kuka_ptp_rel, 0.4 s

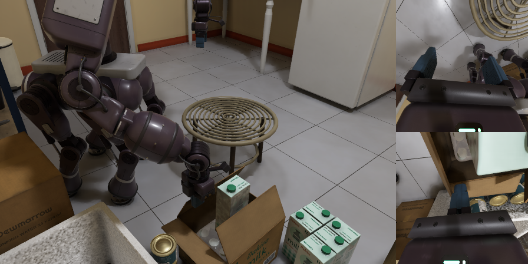R joints 34 41 -6 78 37 -61 -43, 527 -441 316, 0 0 -100, 77 -64 0, 0. L joints 30 103 -42 135 41 -45 74, 421 395 570, 0 0 -100, 0 -100 0, 94. Torso joints 18. Camera 627 -1106 997, -13 83 -54, 99 15 0

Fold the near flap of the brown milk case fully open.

R: PTP_REL {A1 -7.25, A2 -4.37, A3 -1.82, A4 9.14, A5 -7.76, A6 0.20, A7 6.51}
L: PTP_REL {A1 0.09, A2 0.01, A3 0.06, A4 0.01, A5 0.11, A6 -0.06, A7 -0.05}
